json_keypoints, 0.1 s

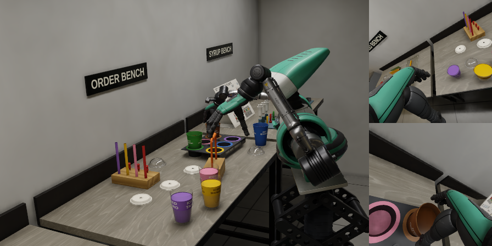R 473 -616 132, -2 -5 -100, 70 -72 2, 96, tips 15 -12 123, 21 106 124, 4 106 125, -13 107 122, -28 104 102. L 341 385 366, 0 0 -100, -100 0 0, 96, tips 15 12 123, 21 -106 124, 4 -106 125, -13 -107 122, -28 -104 102. Base. Camera 300 1686 751, 14 -96 -26, -99 -13 -5
{"right": {"points": [476.1, -609.6, 252.2, 432.8, -574.3, 131.2, 513.7, -657.3, 133.6], "thumb": [15.0, -12.0, 123.1], "index": [21.1, 105.6, 124.3], "middle": [3.9, 105.9, 125.0], "ring": [-13.1, 107.1, 121.7], "little": [-28.3, 104.0, 102.5]}, "left": {"points": [341.4, 385.4, 486.4, 283.3, 385.3, 366.4, 399.3, 385.3, 366.4], "thumb": [15.1, 12.0, 123.1], "index": [21.1, -105.7, 124.2], "middle": [4.0, -106.2, 125.3], "ring": [-12.6, -106.9, 121.5], "little": [-28.1, -104.4, 102.2]}, "base": [0.0, 0.0, 0.000]}

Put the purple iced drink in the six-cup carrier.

{"right": {"points": [481.5, -575.1, 269.8, 436.5, -541.9, 148.8, 521.3, -620.7, 151.1], "thumb": [14.9, -12.6, 123.2], "index": [21.1, 106.1, 123.8], "middle": [3.9, 105.3, 125.0], "ring": [-13.0, 106.6, 121.7], "little": [-28.3, 104.1, 102.5]}, "left": {"points": [341.4, 385.8, 486.3, 283.3, 385.7, 366.3, 399.3, 385.7, 366.3]}, "base": [-0.1, 0.1, 0.000]}
